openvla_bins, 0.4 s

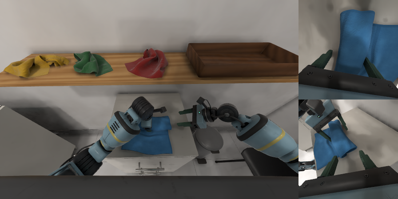R 172 103 550, -74 24 63, 31 -71 63, 66. L 2 129 592, 14 46 88, -4 89 -46, 95. Base. Head 0 49. Camera 1323, 0 -66 -75

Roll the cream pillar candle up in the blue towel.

128 128 128 128 128 128 154 128 125 128 122 128 128 197 128 128 128 128 128
